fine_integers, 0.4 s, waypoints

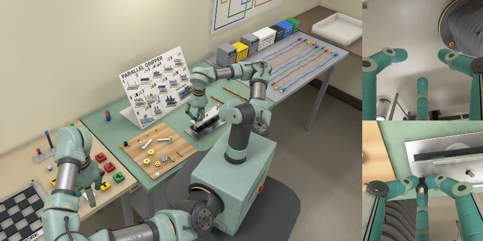R 366 -363 109, 0 1 -100, -79 -61 -1, 12, tips 0 -15 146, 11 6 146, -13 7 146. L 353 321 298, 0 0 -100, 0 -100 0, 50, tips 0 33 147, 29 -16 147, -29 -17 146. Base. Camera -174 647 1130, 39 -63 -67, -84 -55 3
36566,-36305,10922,-28116,13786,7,1219,0,-1451,14574,1133,603,14621,-1320,700,14597,35341,32100,29835,-31407,-13,31,5013,0,3319,14682,2858,-1634,14663,-2867,-1651,14615,0,0,0

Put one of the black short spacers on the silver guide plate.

36566,-36305,9522,-28202,13846,-34,0,-100,-650,14174,151,162,14088,-370,206,14099,35340,32128,29826,-31408,-5,18,5054,0,3340,14688,2892,-1644,14672,-2873,-1659,14598,-3,-12,-3
